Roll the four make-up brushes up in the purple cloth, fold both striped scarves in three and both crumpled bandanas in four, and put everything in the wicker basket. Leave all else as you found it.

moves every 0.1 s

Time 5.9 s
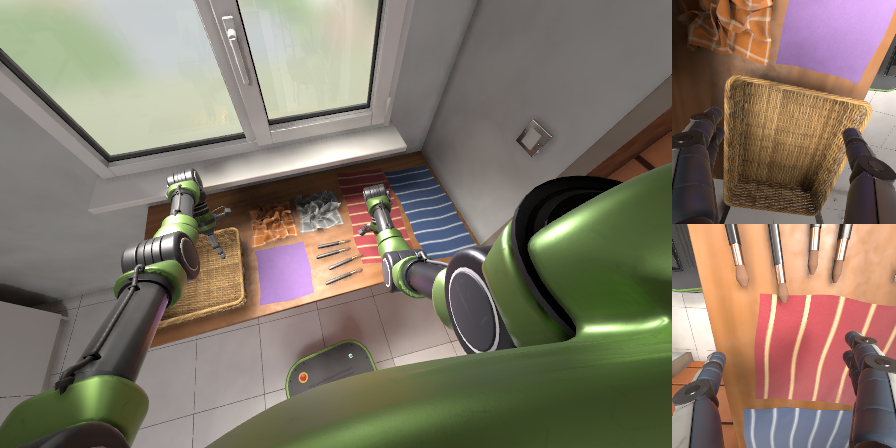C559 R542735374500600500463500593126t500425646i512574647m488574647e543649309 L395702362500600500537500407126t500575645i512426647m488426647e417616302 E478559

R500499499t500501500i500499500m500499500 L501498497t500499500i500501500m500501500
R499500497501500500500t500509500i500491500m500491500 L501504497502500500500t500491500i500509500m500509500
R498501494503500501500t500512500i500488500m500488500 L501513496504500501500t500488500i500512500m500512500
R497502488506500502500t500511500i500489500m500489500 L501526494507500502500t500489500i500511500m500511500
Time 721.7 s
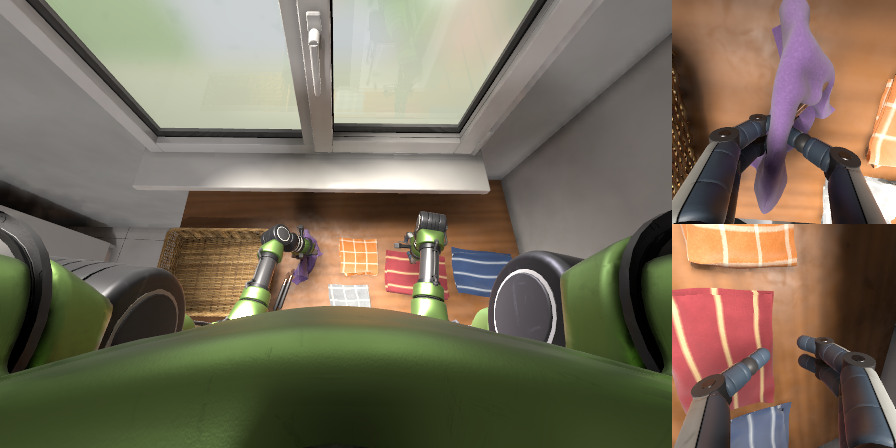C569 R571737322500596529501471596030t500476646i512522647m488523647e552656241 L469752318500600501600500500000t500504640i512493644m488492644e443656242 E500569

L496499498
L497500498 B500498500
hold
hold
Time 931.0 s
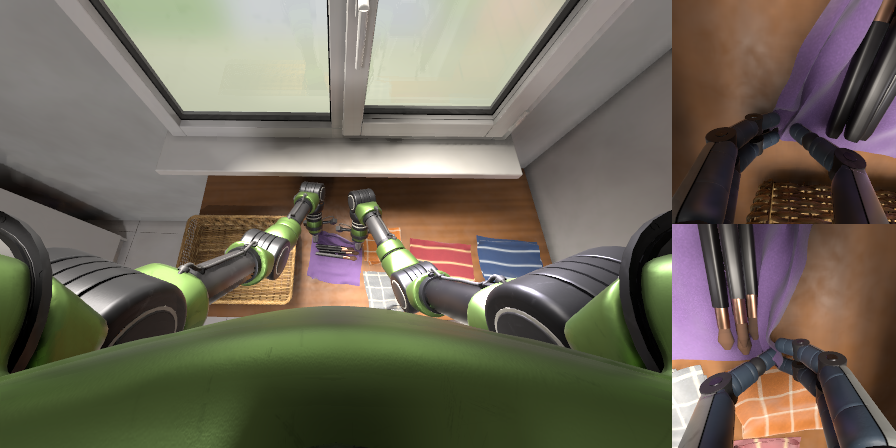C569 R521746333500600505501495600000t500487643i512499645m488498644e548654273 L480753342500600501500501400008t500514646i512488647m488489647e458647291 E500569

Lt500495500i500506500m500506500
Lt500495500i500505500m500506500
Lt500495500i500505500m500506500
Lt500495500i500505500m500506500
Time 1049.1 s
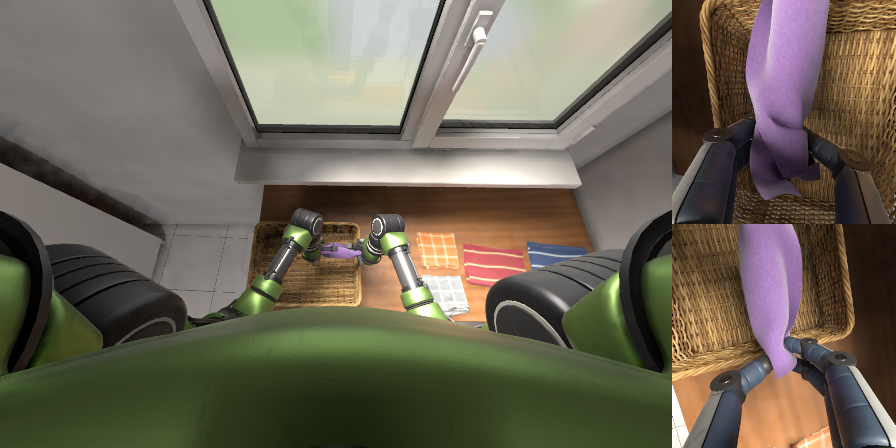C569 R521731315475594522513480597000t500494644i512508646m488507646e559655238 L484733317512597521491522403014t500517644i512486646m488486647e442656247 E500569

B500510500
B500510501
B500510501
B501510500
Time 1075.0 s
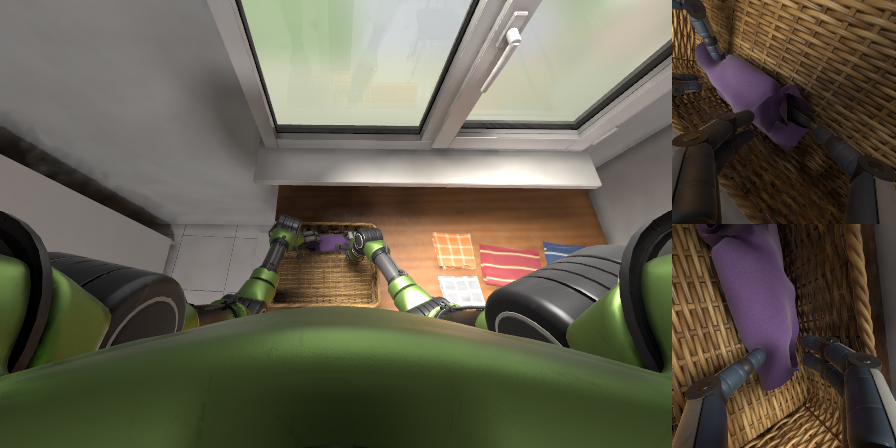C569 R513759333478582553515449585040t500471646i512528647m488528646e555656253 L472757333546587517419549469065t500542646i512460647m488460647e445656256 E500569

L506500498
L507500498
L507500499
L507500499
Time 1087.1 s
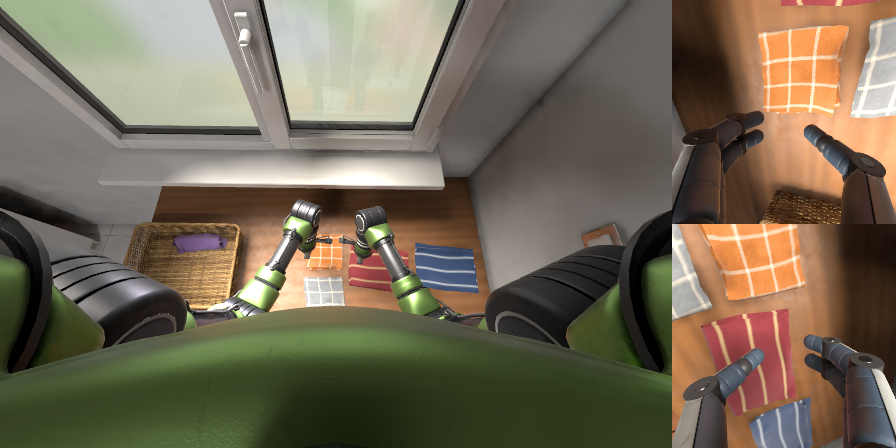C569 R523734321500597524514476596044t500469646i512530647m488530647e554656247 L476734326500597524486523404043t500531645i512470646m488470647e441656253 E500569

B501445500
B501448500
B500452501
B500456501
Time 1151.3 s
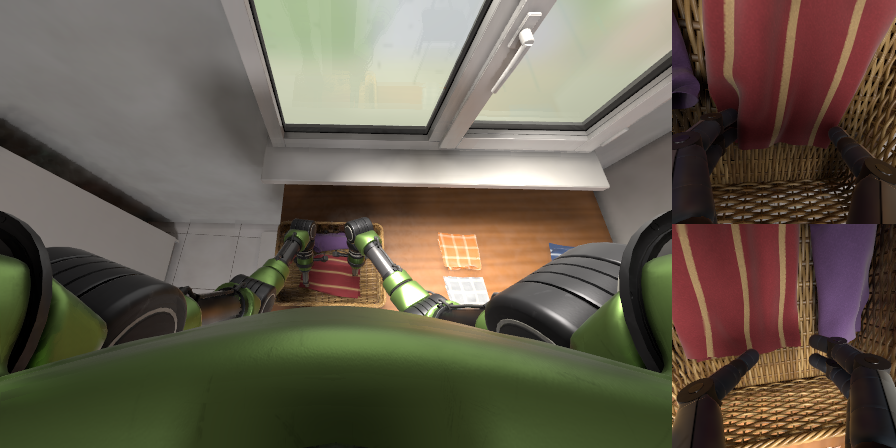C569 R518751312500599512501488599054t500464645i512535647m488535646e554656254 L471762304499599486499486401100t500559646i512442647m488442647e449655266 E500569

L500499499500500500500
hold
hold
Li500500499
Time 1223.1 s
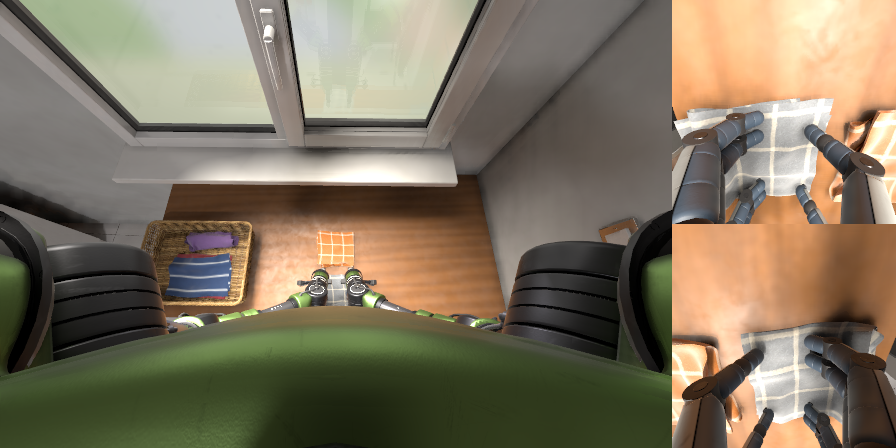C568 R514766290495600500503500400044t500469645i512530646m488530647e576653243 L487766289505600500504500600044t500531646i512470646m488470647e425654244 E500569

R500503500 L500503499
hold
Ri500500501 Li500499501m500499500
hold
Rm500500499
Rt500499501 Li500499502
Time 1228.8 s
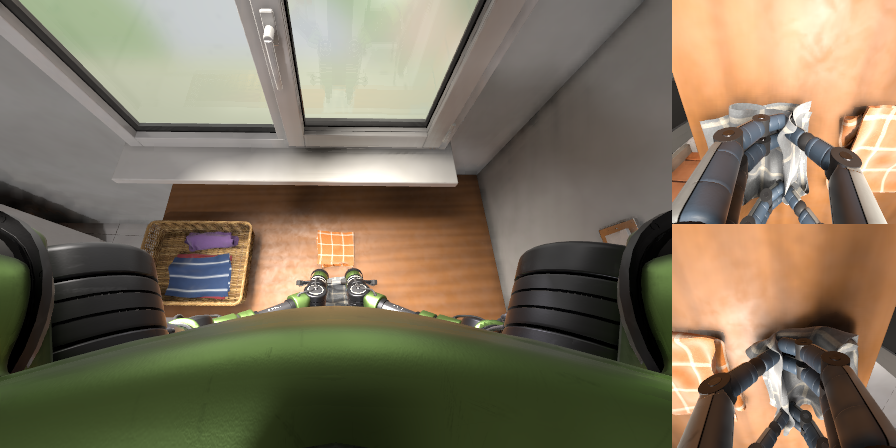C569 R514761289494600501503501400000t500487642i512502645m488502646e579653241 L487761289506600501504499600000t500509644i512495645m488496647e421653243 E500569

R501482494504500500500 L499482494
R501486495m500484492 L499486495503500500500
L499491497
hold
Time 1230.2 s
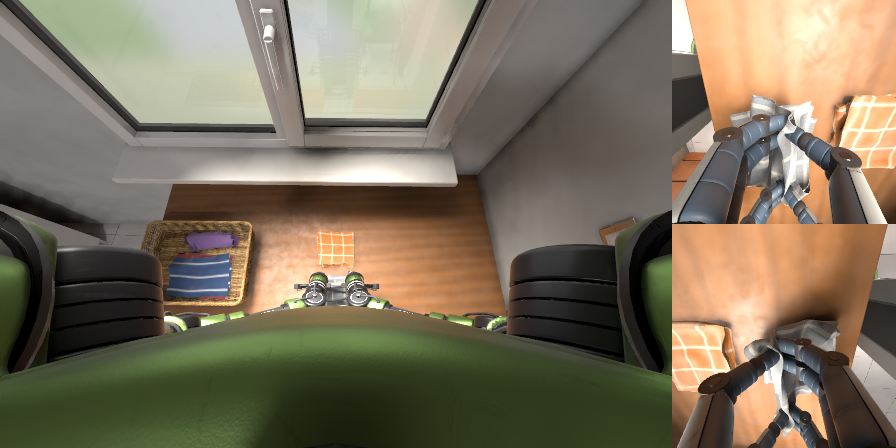C568 R514752286494600506503506400000t500487642i512502646m488502646e587650243 L487752286506600506504494600000t500509644i512495645m488496647e413651244 E500569

R499474492502501500500 L499474492502499500500
R498473495502500500500 L498473495502500500500t500482491
R496472498502500500500 L497472498502500500500
R494472501502500500500 L494472501503500500500
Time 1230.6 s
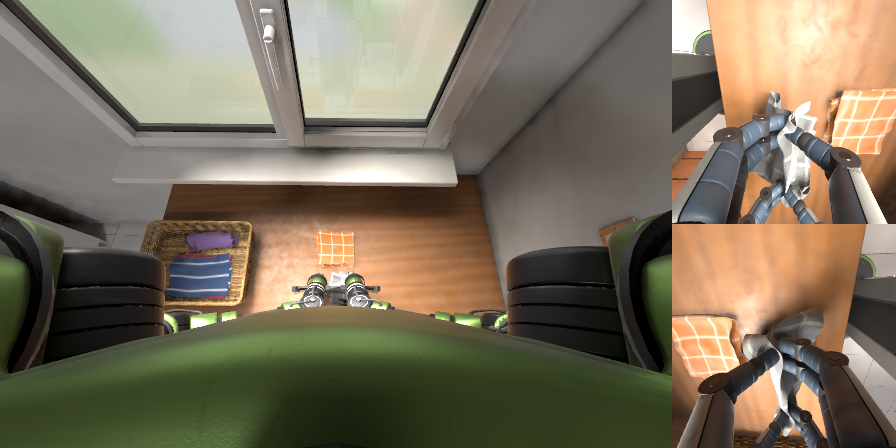C568 R513742284494599509502509400000t500487642i512501645m488502646e592649245 L486742284506599509503491600000t500508644i512495645m488496647e408649246 E500569

R492472503503500500500 L492472503
R489472504503500500500 L489473504503500500500
R487473505503500500500 L487473505
R486474506 L486474506503500500500
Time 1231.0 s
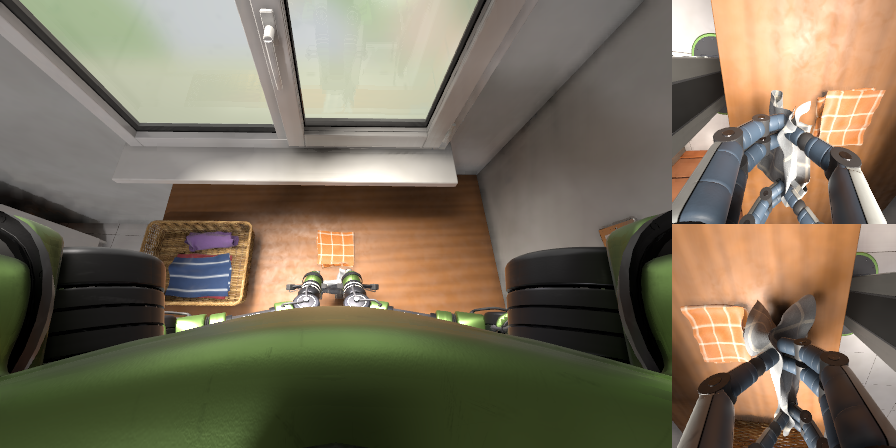C568 R510733285494599512502512401000t500487642i512501645m488502646e593648246 L483733285506599512503488599000t500508644i512495645m488496647e402646244 E500569

R486475507502500500500 L486475507
R486476508502501500500 L485476507502500500500
R486477508 L485477508
R485477509502500500500 L485478509502500500500
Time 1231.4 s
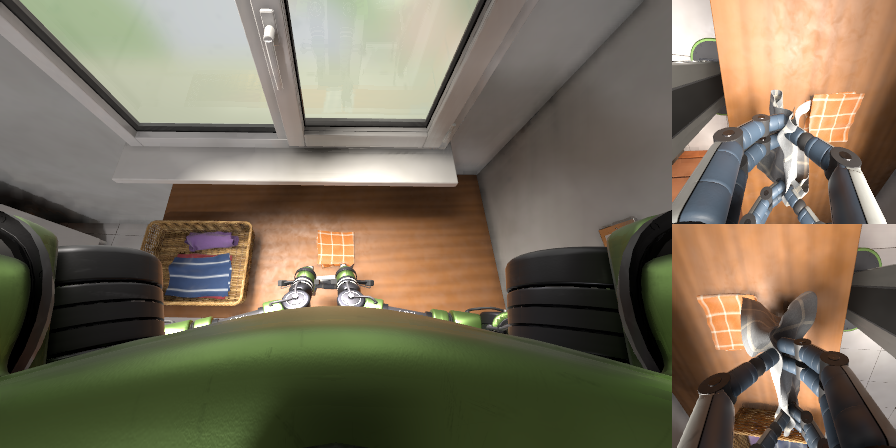C568 R505724288494599514502514401000t500487642i512501645m488502646e590649246 L478724288506599514503486599000t500508644i512495645m488496647e397642239 E500569

R485478511 L484478511
R484479512502500500500 L483479512502500500500
R483480513 L482480513
R482481513 L482481513502499500500
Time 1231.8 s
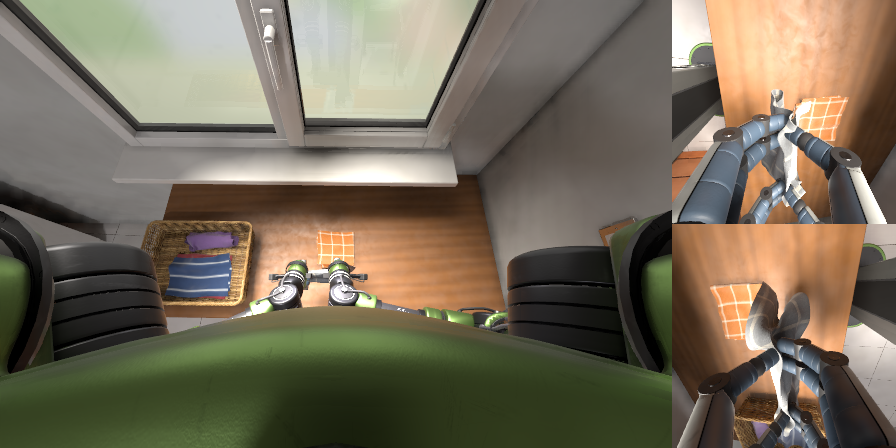C568 R500717292494599516502516401000t500487642i512501645m488502646e586651246 L473717292506599515503484599000t500508644i512495645m488496647e396639228 E500569

R484483513501500500500 L483483513
R487486511 L486486512
R490490509501500500500 L489490509501500500500
R494494505
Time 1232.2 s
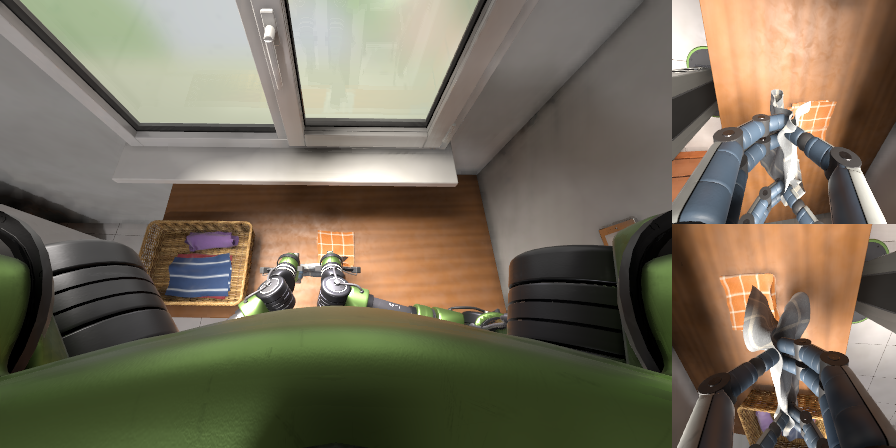C568 R495712296494598516502517401000t500487642i512501645m488502646e581653246 L468712296506598516503483599000t500508644i512495645m488496647e400636216 E500569

L497497502
R500499501 L499499501
hold
hold
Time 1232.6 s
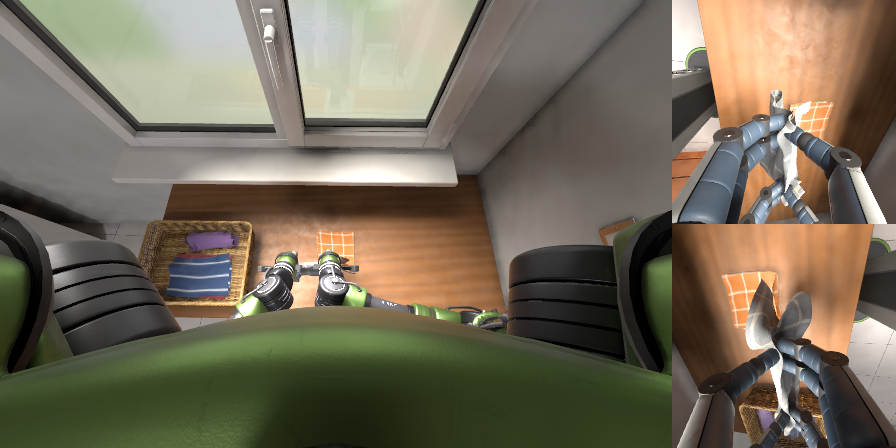C568 R494711297494598517502517401000t500487642i512501645m488502646e580653246 L467711297506598517503483598000t500508644i512495645m488496647e401636214 E500569

hold
hold
hold
hold
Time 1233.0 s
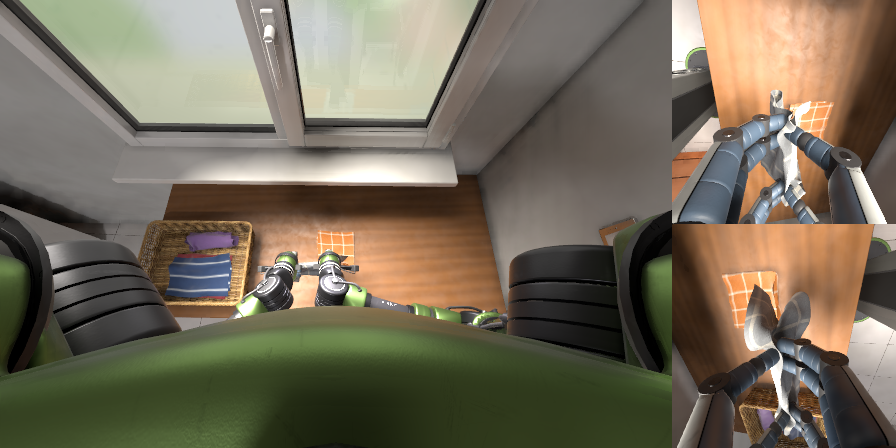C568 R494711297494598517502517401000t500487642i512501645m488502646e580653246 L467711297506598517503483598000t500508644i512495645m488496647e401636214 E500569

hold
hold
hold
hold
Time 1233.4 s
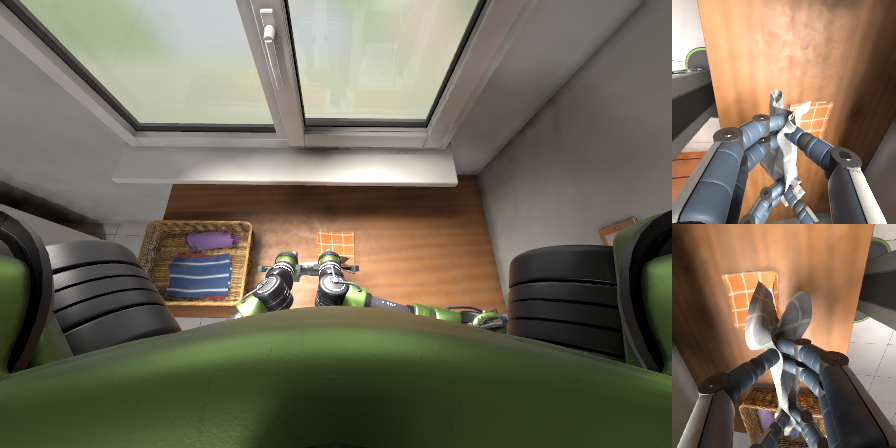C568 R494711297494598517502517401000t500487642i512501645m488502646e580653246 L467711297506598517503483598000t500508644i512495645m488496647e401636214 E500569

hold
hold
hold
hold
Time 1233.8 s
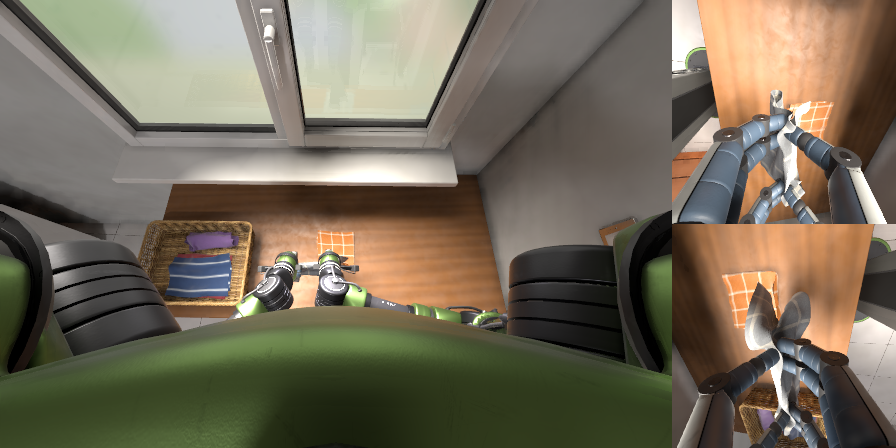C568 R494711297494598517502517401000t500487642i512501645m488502646e580653246 L467711297506598517503483598000t500508644i512495645m488496647e401636214 E500569

hold
hold
hold
hold
hold
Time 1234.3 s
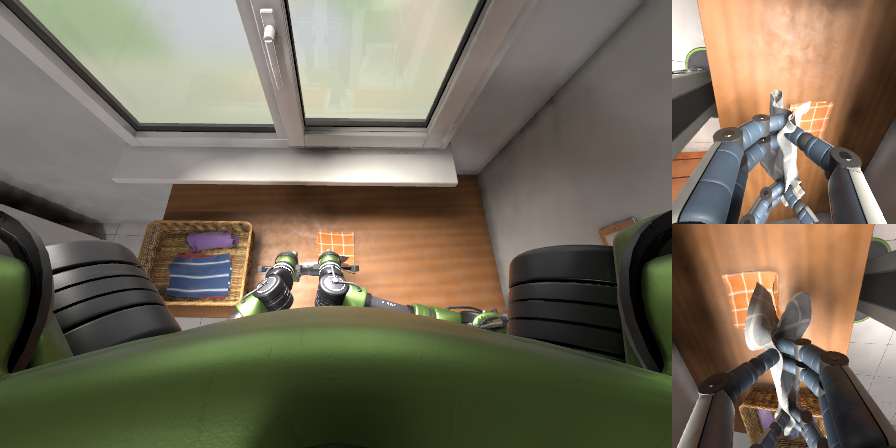C568 R494711297494598517502517401000t500487642i512501645m488502646e580653246 L467711297506598517503483598000t500508644i512495645m488496647e401636214 E500569

hold
hold
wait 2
B497504500
B489513500
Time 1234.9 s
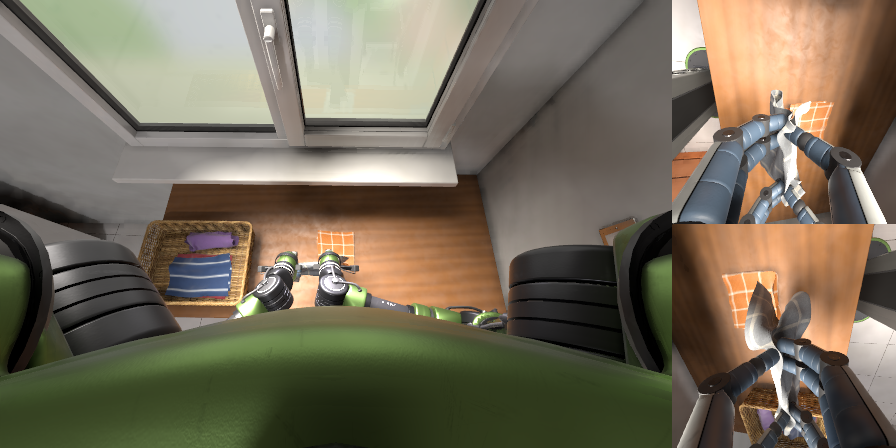C568 R494711297494598517502517401000t500487642i512501645m488502646e579653246 L467711297506598517503483598000t500508644i512495645m488496647e401636214 E500569

B479524500
L496499496501500500500 B473532500
B473533500
B478526500
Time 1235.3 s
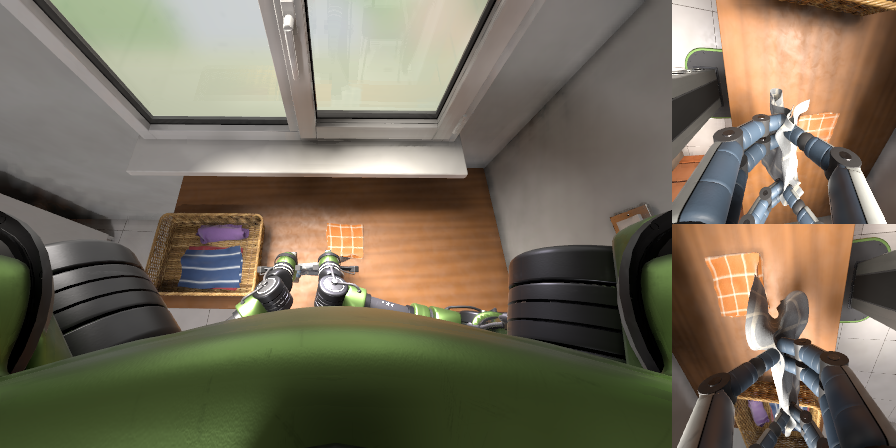C568 R493711297494598517502517402000t500487642i512501645m488502646e579653246 L466711296506598518503482598000t500508644i512495645m488496647e400636215 E500569

B488514500
hold
hold
hold
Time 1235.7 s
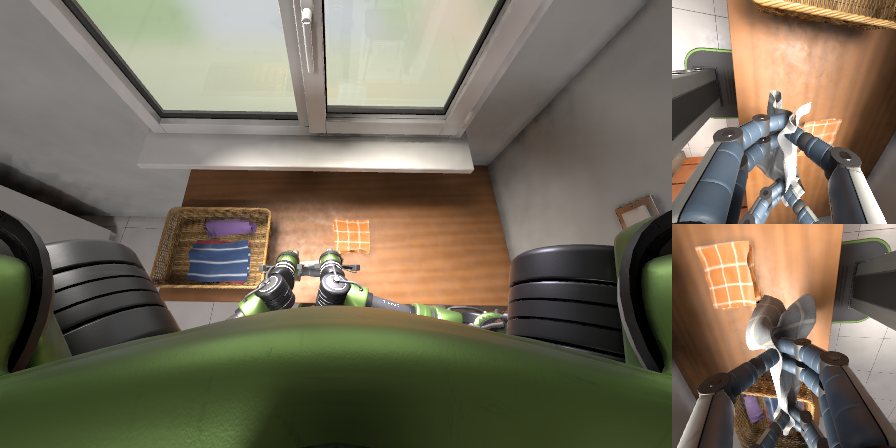C568 R495711298495598517502517402000t500487642i512501645m488502646e582653247 L468711298506598518503482598000t500508644i512495645m488496647e403637217 E500569

hold
hold
hold
hold
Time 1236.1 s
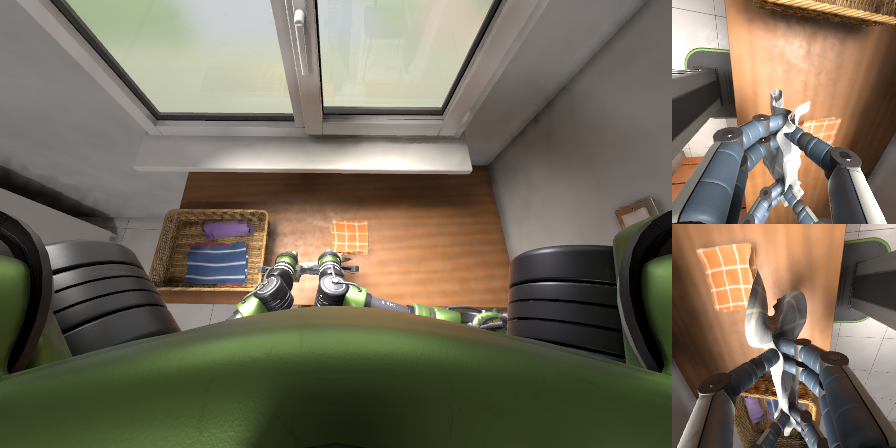C568 R494711297494598517502517401000t500487642i512501645m488502646e580653246 L467711297506598517503482598000t500508644i512495645m488496647e401636215 E500569

hold
hold
hold
hold
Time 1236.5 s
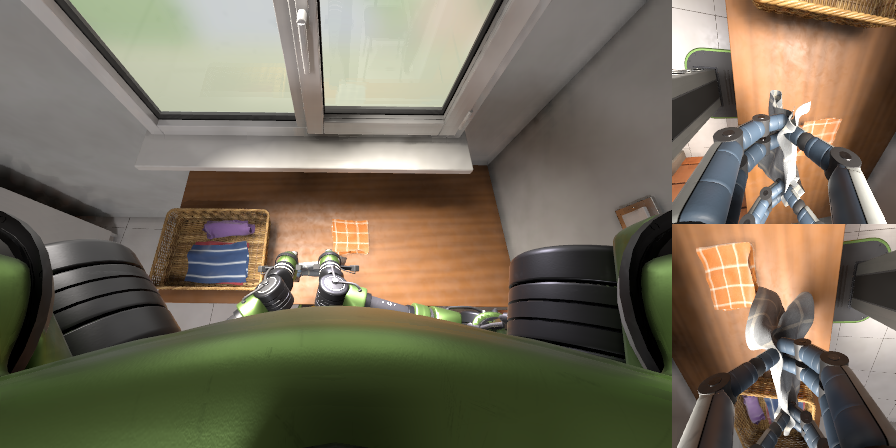C568 R494711297494598517502517401000t500487642i512501645m488502646e580653246 L467711297506598517503482598000t500508644i512495645m488496647e401636215 E500569

hold
hold
hold
hold
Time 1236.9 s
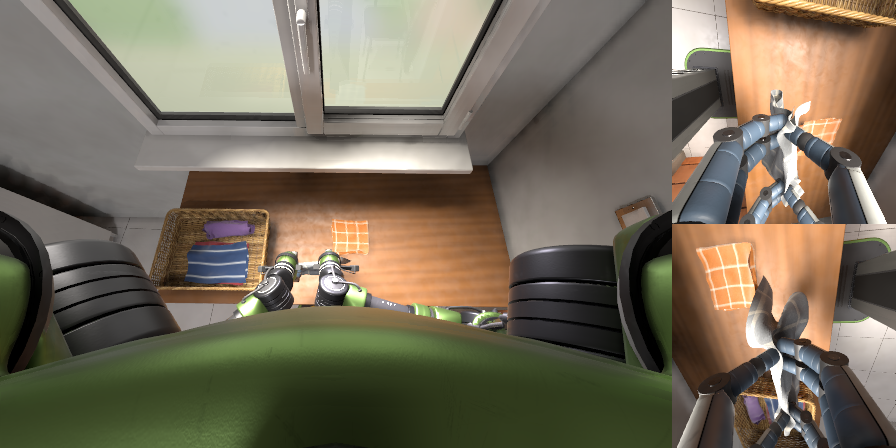C568 R494711297494598517502517401000t500487642i512501645m488502646e580653246 L467711297506598517503482598000t500508644i512495645m488496647e401636215 E500569

hold
hold
hold
hold
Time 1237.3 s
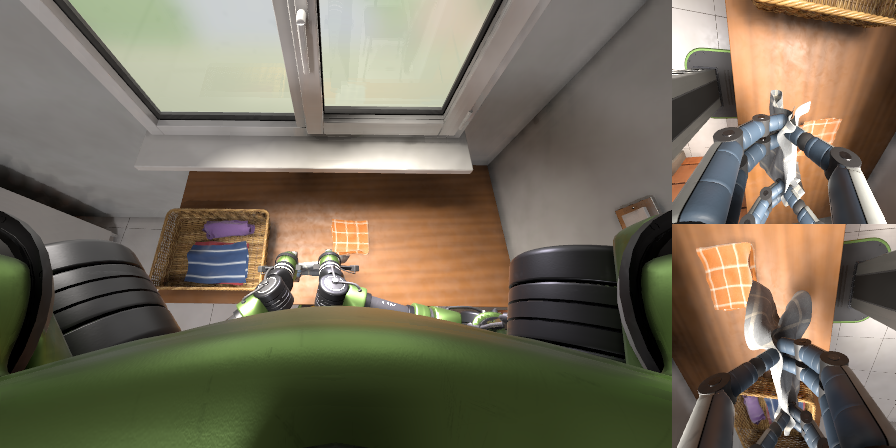C568 R494711297494598517502517401000t500487642i512501645m488502646e580653246 L467711297506598517503482598000t500508644i512495645m488496647e401636215 E500569

hold
hold
hold
R505500498 L505500498
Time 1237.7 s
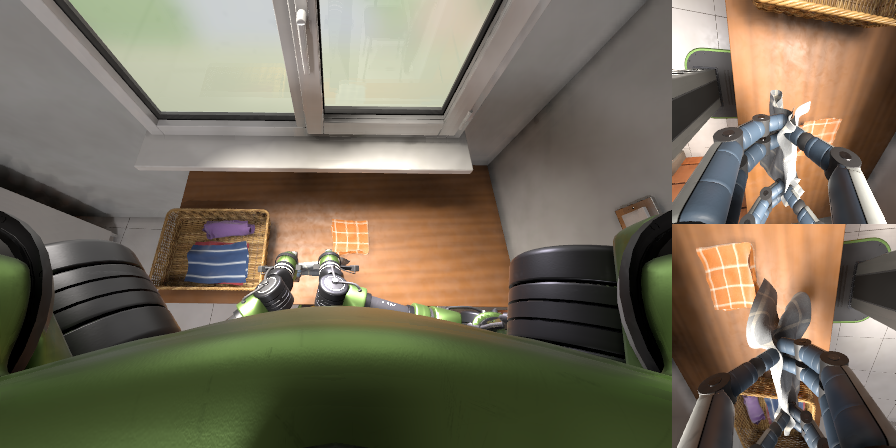C568 R494711297494598517502517401000t500487642i512501645m488502646e580653246 L467711297506598517503482598000t500508644i512495645m488496647e401636215 E500569

R511500496 L511499496
R519500493499500500500 L519499493
R525499491 L525500491499500500500
R530499489 L530500488
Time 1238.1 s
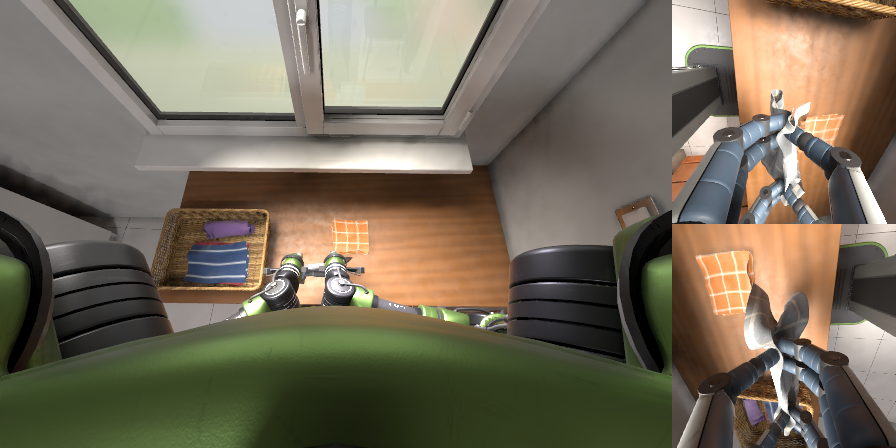C568 R498711296494598517502517401000t500487642i512501645m488502646e585651245 L471711295506598518503482598000t500508644i512495645m488496647e397638225 E500569

R533499488499500500500 L534500488498500500500
R535500488 L535500487
R535500488499500500500 L536500487498500500500
R535500488499500500500 L536499487
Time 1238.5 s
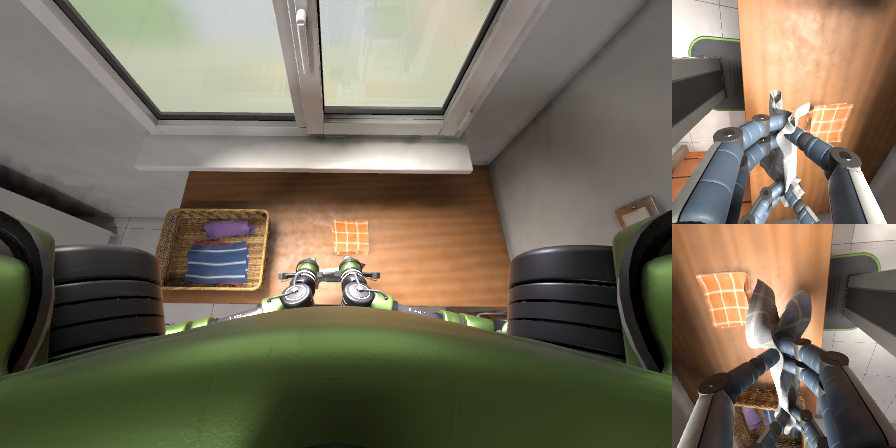C568 R510711291494599515502516401000t500487642i512501645m488502646e596647242 L483711291506599516503484599000t500508644i512495645m488496647e399643239 E500569

R535500488 L535500488498500500500
R535500488498500500500 L535500488
R535500488 L535500489498500500500
R535501489 L535501489
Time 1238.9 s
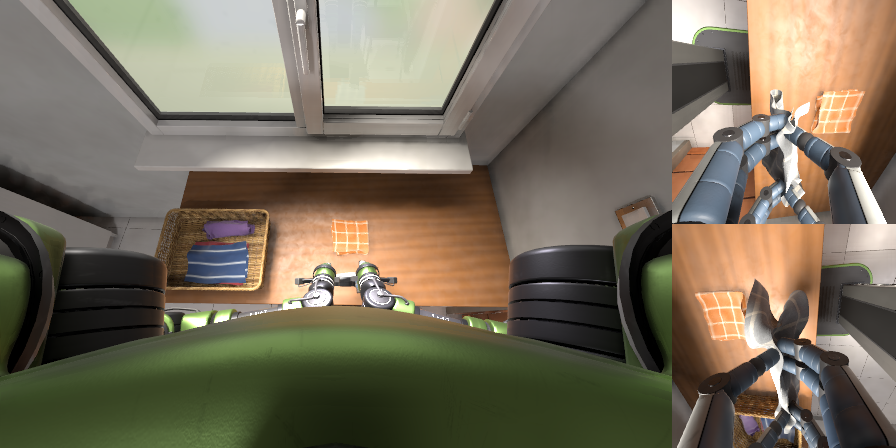C568 R522711287494599514502514401000t500487642i512501645m488502646e606640238 L495711287506599514503486599000t500508644i512495645m488496647e407648247 E500569

R535502489499500500500 L535502489498500500500
R535503490498500500500 L535503489
R535504490 L535503490498500500500
R534504491 L534503490
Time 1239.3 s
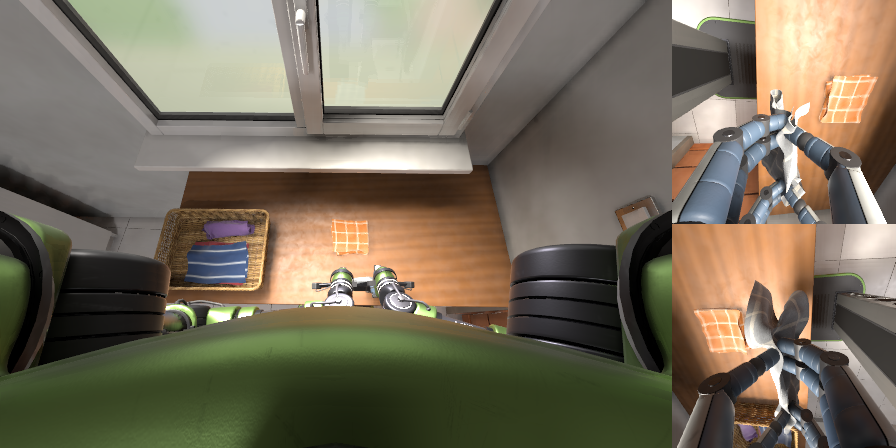C568 R532712284494599512502512401000t500487642i512501645m488502646e614632232 L506712283506599513503487599000t500508644i512495645m488496647e418653251 E500569

R531504491499500500500 L531504491498500500500
R526503493 L525503493
R519502494 L518502495
R510501496 L510501497
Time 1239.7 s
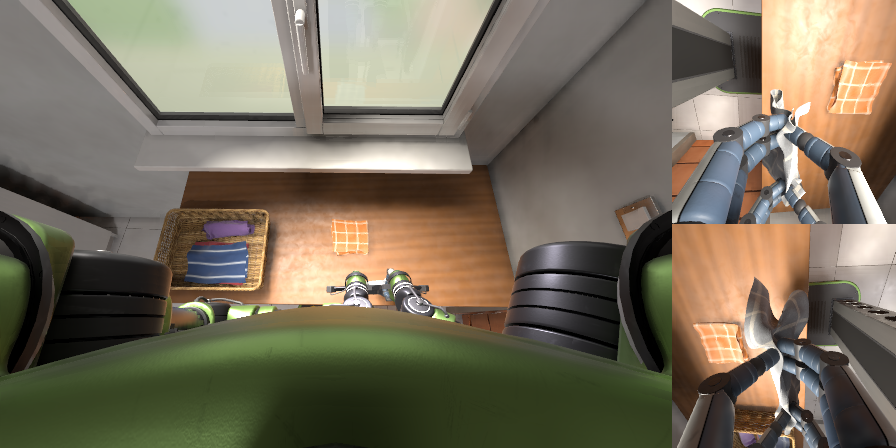C568 R543714281494599511502511401000t500487642i512501645m488502646e616626221 L517714281506599511503489599000t500508644i512495645m488496647e427655253 E500569

R504500498
hold
hold
hold
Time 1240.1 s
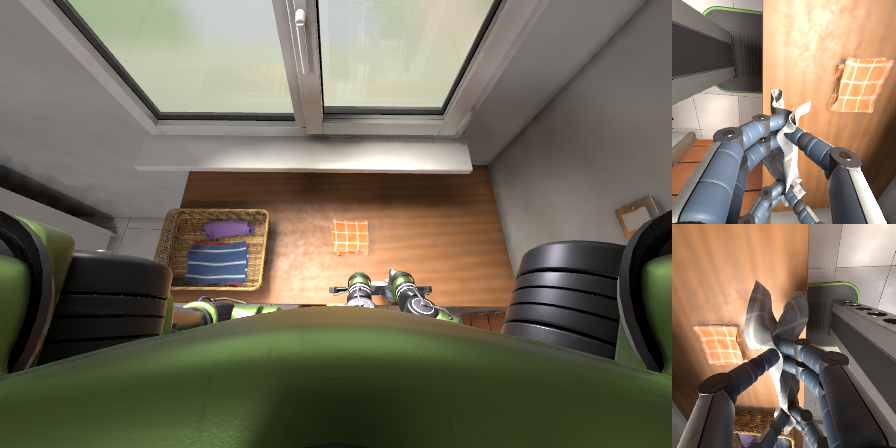C568 R545714281494599511502511401000t500487642i512501645m488502646e617624219 L518714280506599511503489599000t500508644i512495645m488496647e428655253 E500569

hold
hold
hold
L498500500
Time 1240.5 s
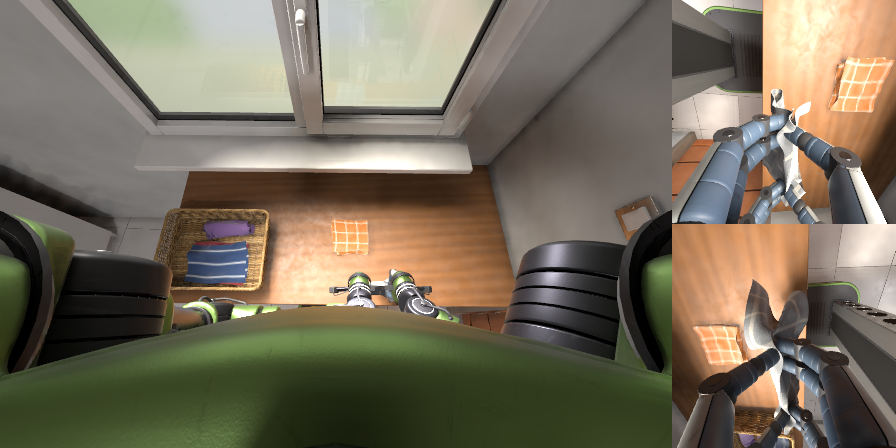C568 R545714281494599511502511401000t500487642i512501645m488502646e617624219 L518714280506599511503489599000t500508644i512495645m488496647e428655253 E500569

hold
hold
hold
hold
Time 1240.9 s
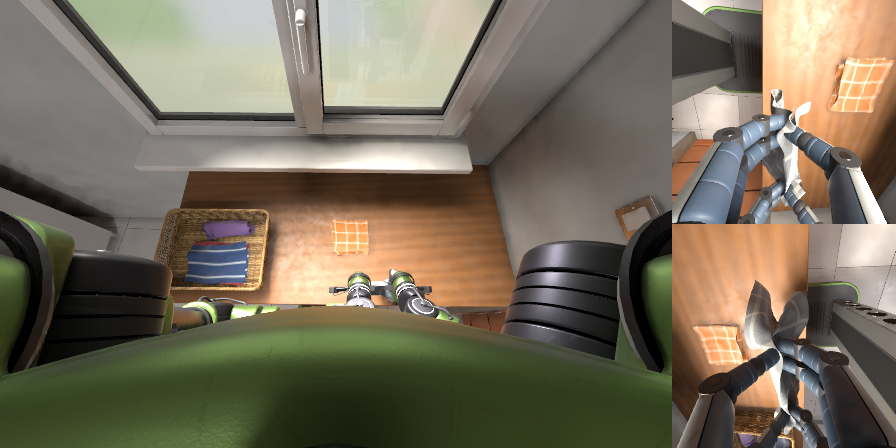C568 R545714281494599511502511401000t500487642i512501645m488502646e617625219 L518714280506599511503489599000t500508644i512495645m488496647e428655253 E500569

hold
hold
hold
R498503500 L498503500
R497507500 L496507500
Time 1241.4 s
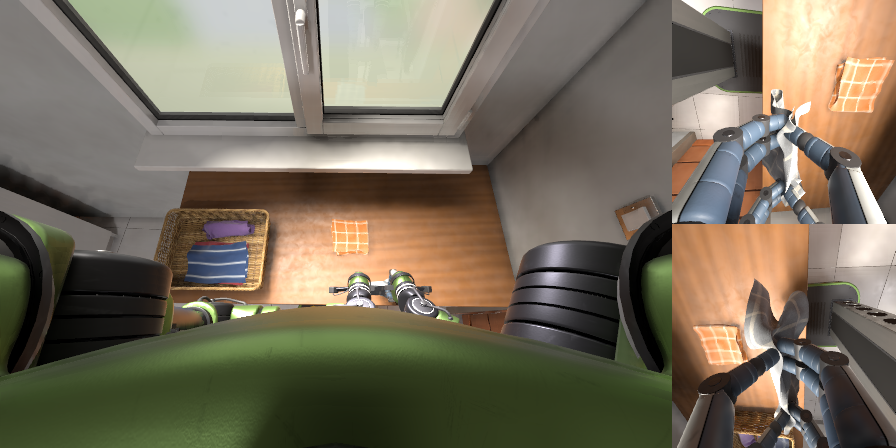C568 R545714281494599511502511401000t500487642i512501645m488502646e617625219 L518714280506599511503489599000t500508644i512495645m488496647e428655253 E500569

R495513500 L494513500
R493517500 L492517500
R490520500 L490520501
R488521500 L488521501
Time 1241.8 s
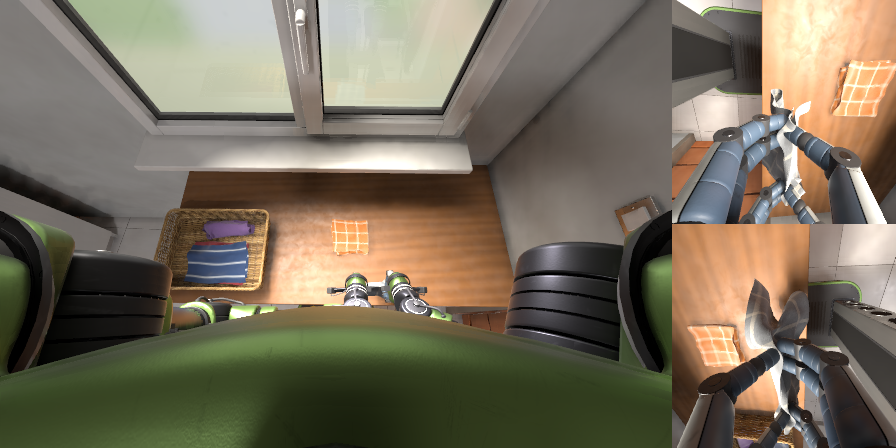C568 R543718281494599511502511401000t500487642i512501645m488502646e617628227 L516718280506599511503489599000t500508644i512495645m488496647e427655253 E500569

R486520501 L486521501501500500500
R485519502501500500500 L485520501
R484519503 L483519502
R483519503502500500500 L482519503501500500500
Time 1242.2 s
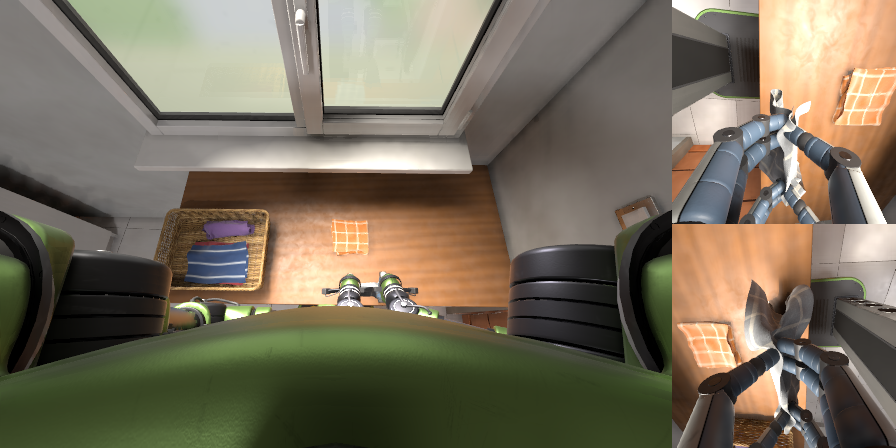C568 R538726281494599512502512401000t500487642i512501645m488502646e614633235 L511726281506599512503488599000t500508644i512495645m488496647e423654252 E500569

R482518504 L481518504502500500500
R481517504 L481518505
R481517504501500500500 L480517505
R481517505502500500500 L480517505502500500500
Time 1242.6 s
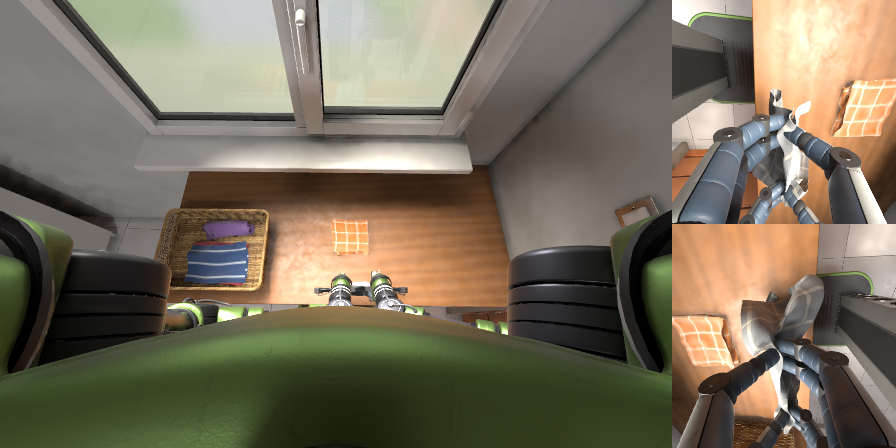C568 R533732283494599513502513401000t500487642i512501645m488502646e609638240 L506732282506599513503487599000t500508644i512495645m488496647e420653252 E500569

R481517505 L481517505
R481516505502500500500 L481517505503500500500
R481516505503500500500 L481516505
R481516505503500500500 L481516505503500500500
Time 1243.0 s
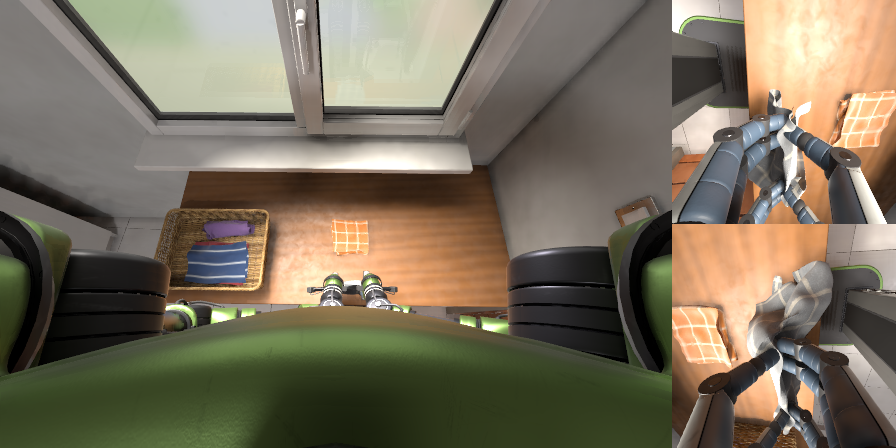C568 R526738285494599516502516401000t500487642i512501645m488502646e602643243 L499738285506599516503484599000t500508644i512495645m488496647e416652251 E500569

R481516505503500500500 L480516505
R481515505503500500500 L480515505503500500500
R482514505 L481514505503500500500
R482513506502500500500 L482513505503500500500
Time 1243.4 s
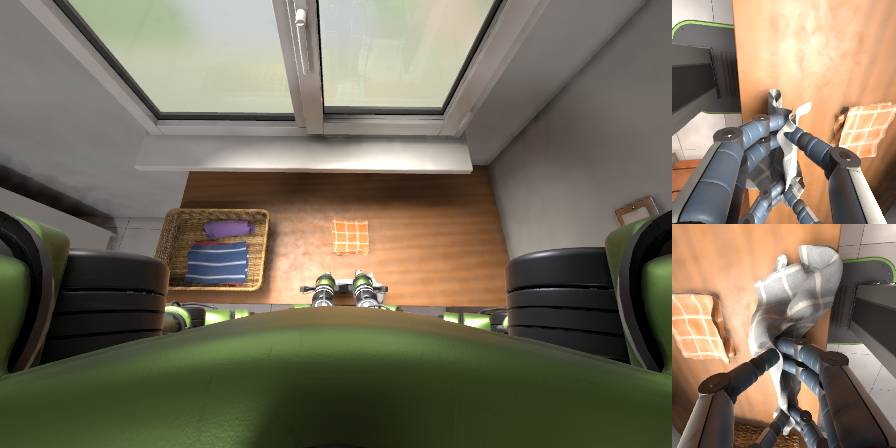C568 R519744287494598519502519402000t500487642i512501645m488502646e595647246 L493744287506598519503481598000t500508644i512495645m488496647e414651250 E500569

R485510505502500500500 L485511505
R489508503 L489508503
L493505502501500500500
hold
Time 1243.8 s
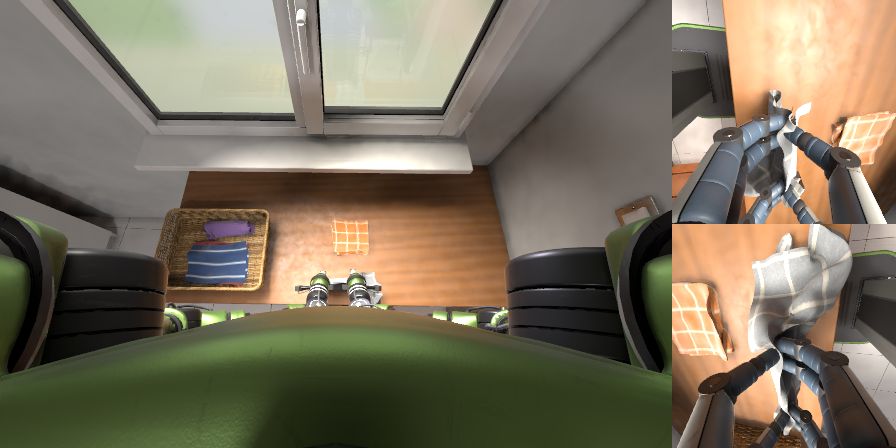C568 R515747288494598521502521402000t500487642i512501645m488502646e590650247 L488747288506598520503479598000t500508644i512495645m488496647e412651249 E500569

hold
R500500500
hold
hold
R500500499498500500500 L499500499497500500500
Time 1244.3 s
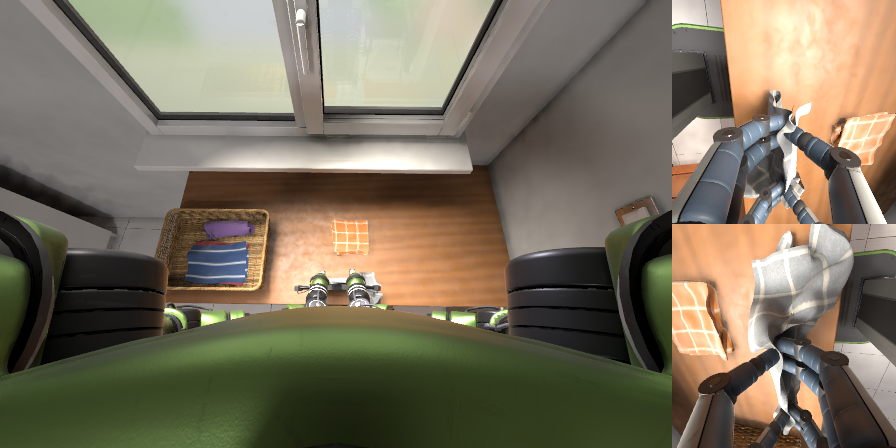C568 R515747288494598521502521402000t500487642i512501645m488502646e590650247 L488747288506598521503479598000t500508644i512495645m488496647e412651249 E500569

R499500499494500500500 L498500499494500500500
R497500499490500500500 L496500499490500500500
R495500499486500500500 L494500499486500500500
R492500500483499500500 L492500499483501500500
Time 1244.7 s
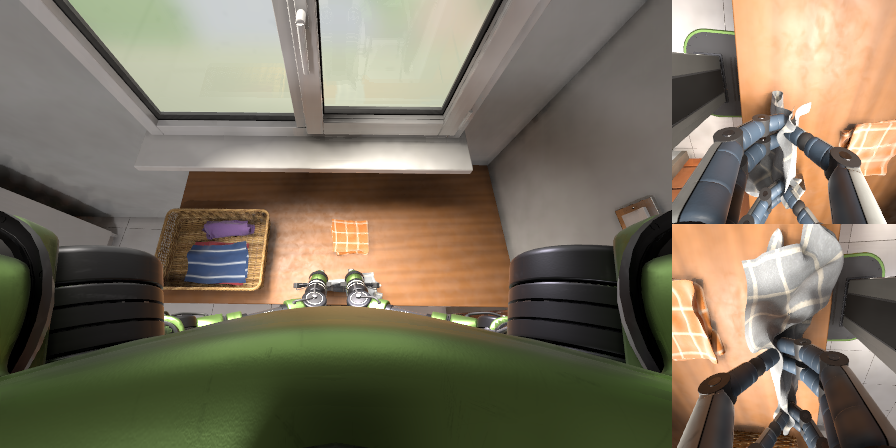C568 R514747288494600508502508400000t500487642i512501645m488502646e588650243 L487747288505600508503492600000t500508644i512495645m488496647e412650244 E500569

R491500501482499500500 L491500500482501499500
R490501502486499500500 L490501502486501499500
R488502504491499501500 L489503503491501499500
R487507506t500514494 L487507506497500500500
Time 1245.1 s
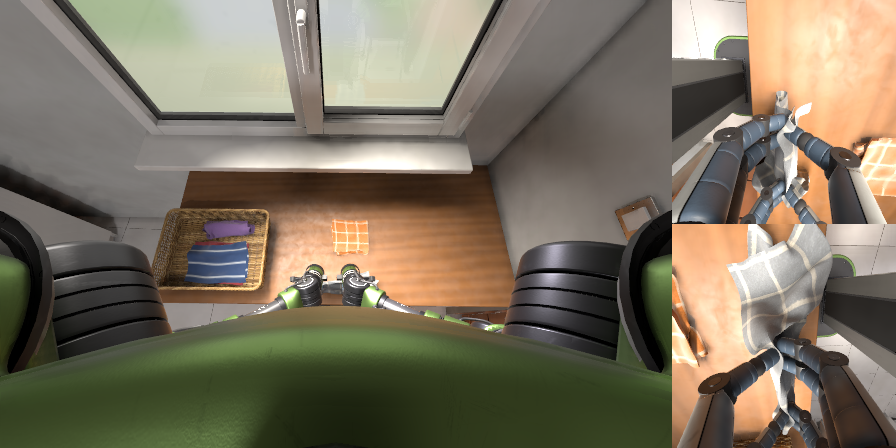C568 R510748288494600492504493400000t500487642i512501645m488502646e582651239 L483748288506600492504508600000t500508644i512496645m488496647e415650236 E500569

R486510509500500500500 L486511508501500500500
R485513511503500500500 L484513511503500500500
R484515512505500500500 L484514513504500500500
R484515512507500500500 L484514513506499500500
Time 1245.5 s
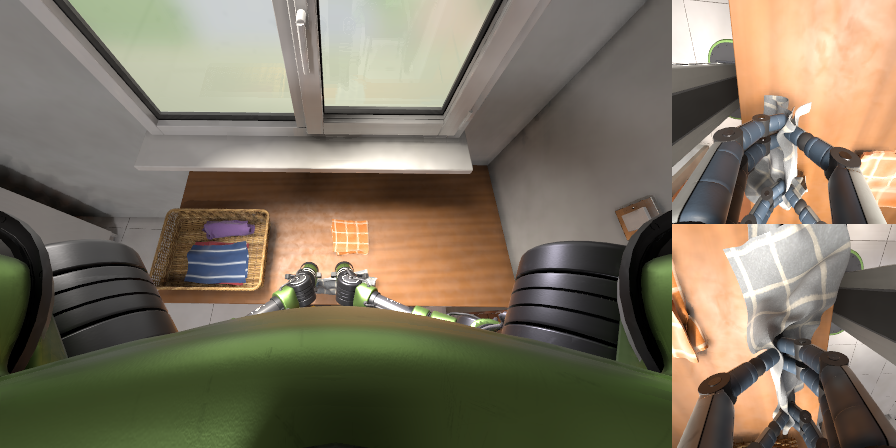C568 R505753292494600495504496400000t500487642i512501645m488502646e576653242 L478753292506600495504505600000t500508644i512496645m488496647e417650232 E500569

R485513512509501500500 L484514512509499500500
R486512511511501500500 L484513511512499500500
R486512511512501500500 L485512511513499500500
R485512511513501500500 L485511511513499500500
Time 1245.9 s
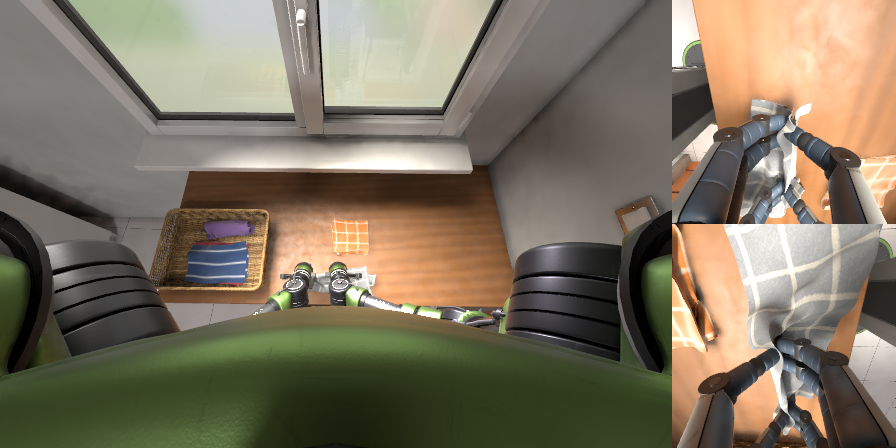C568 R500757297494600508503508400000t500487642i512501645m488502646e570655247 L473757296506599508503492600000t500508644i512496645m488496647e418649230 E500569

R485512511513501500500 L484511511513499500500
R483512510513501500500 L483512510513500500500
R482511509512501500500 L482512509512500500500
R484511507509500500500 L484512508509500500500
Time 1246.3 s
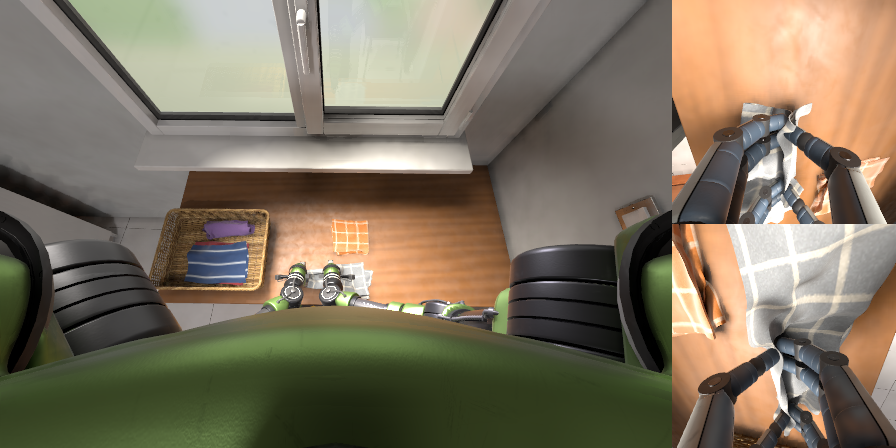C568 R494761301495597523502523403000t500487642i512501645m488502646e562656251 L467761300506597522503478597000t500508644i512496645m488496647e419650229 E500569

R488510506504500500500 L487511506
R492509504496500500500 L491510503496500501500
R495508503490500501500 L494508502490500501500
R498505502488499501500 L497505502488500500500
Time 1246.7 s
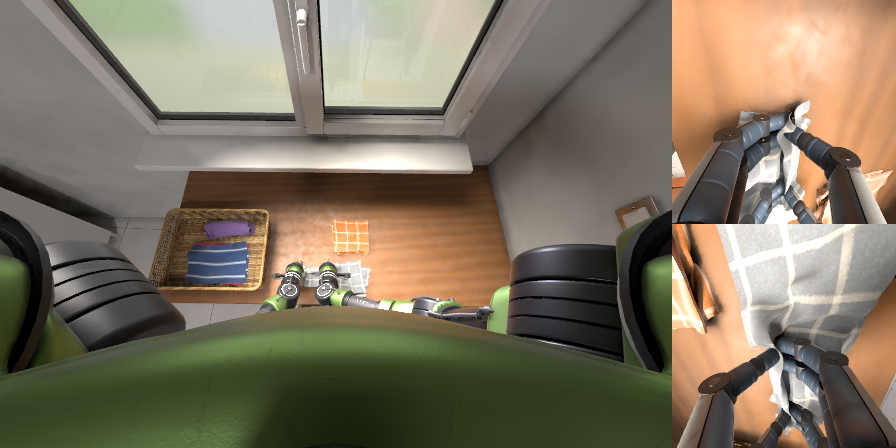C568 R491765302495598518502518402000t500487642i512501645m488502646e556656253 L464765302506598518502482598000t500508644i512496645m488496647e424650227 E500569

R499503502490499500500 L499503502490501500500
R500501501493499500500
hold
R501500499
